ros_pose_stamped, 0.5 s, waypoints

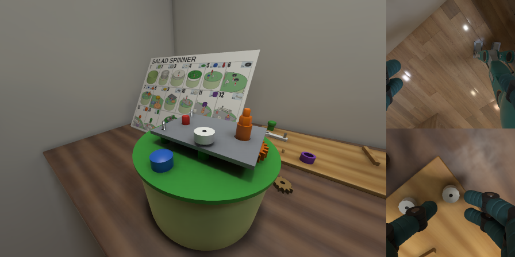R 209 -475 66, 0 2 -100, -6 100 2, 30, tips 0 -24 145, 12 23 146, -12 23 147. L 233 419 302, 1 0 -100, -1 -100 0, 112, tips 0 65 146, 12 -64 147, -12 -64 147. Base. Head -14 24. Camera 198 -23 216, 89 -22 -41, -24 -97 0
right_pose: {position: {x: 0.2086, y: -0.4747, z: 0.0656}, orientation: {x: -0.030, y: 1.000, z: 0.010, w: 0.002}}
right_gripper: {position: 0.0300}
right_thumb: {thumb_x: 0.0000, thumb_y: -0.0240, thumb_z: 0.1451}
right_index: {index_x: 0.0115, index_y: 0.0229, index_z: 0.1461}
right_middle: {middle_x: -0.0115, middle_y: 0.0233, middle_z: 0.1466}
left_pose: {position: {x: 0.2332, y: 0.4190, z: 0.3020}, orientation: {x: -1.000, y: 0.004, z: -0.007, w: 0.002}}
left_gripper: {position: 0.1124}
left_thumb: {thumb_x: 0.0000, thumb_y: 0.0655, thumb_z: 0.1458}
left_index: {index_x: 0.0115, index_y: -0.0639, index_z: 0.1469}
left_middle: {middle_x: -0.0115, middle_y: -0.0641, middle_z: 0.1468}
base: {forward: 0.0000, left: 0.0000, turn_left: 0.000}
head: {pan: -0.244, tilt: 0.421}

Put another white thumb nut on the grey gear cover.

right_pose: {position: {x: 0.2082, y: -0.4756, z: 0.0589}, orientation: {x: -0.035, y: 0.999, z: 0.007, w: 0.002}}
right_gripper: {position: 0.0304}
right_thumb: {thumb_x: 0.0000, thumb_y: -0.0236, thumb_z: 0.1451}
right_index: {index_x: 0.0115, index_y: 0.0228, index_z: 0.1457}
right_middle: {middle_x: -0.0115, middle_y: 0.0237, middle_z: 0.1464}
left_pose: {position: {x: 0.2332, y: 0.4192, z: 0.3019}, orientation: {x: -1.000, y: 0.004, z: -0.007, w: 0.002}}
left_thumb: {thumb_x: 0.0000, thumb_y: 0.0664, thumb_z: 0.1460}
left_index: {index_x: 0.0115, index_y: -0.0643, index_z: 0.1471}
left_middle: {middle_x: -0.0115, middle_y: -0.0645, middle_z: 0.1469}
